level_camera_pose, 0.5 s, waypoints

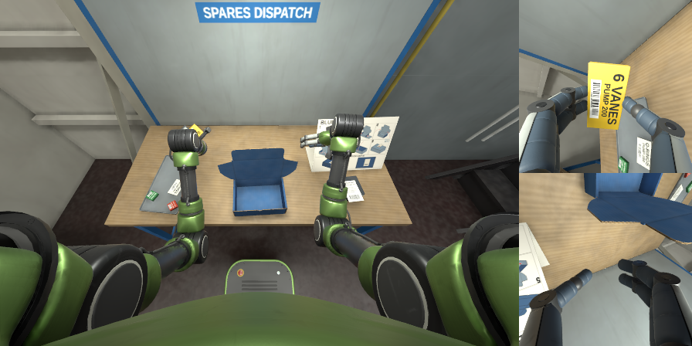R 211 581 510, -53 75 39, -85 -48 -23, 37, tips 0 -28 145, 12 26 146, -12 26 146. L -302 564 540, -46 42 78, 54 83 -13, 44, tips 0 31 145, 12 -30 146, -12 -30 146. Base. Head 0 58. Camera 1668, 0 85 53, 100 0 0
R553645377447575539415452477037t500500500i500500500m500500500 L425641385454542578554583487044t500500500i500500500m500500500 B500500500 E500500

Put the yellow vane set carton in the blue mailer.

Ri500499500 L464621376511524596495597476030t500479494i500517496m500518495
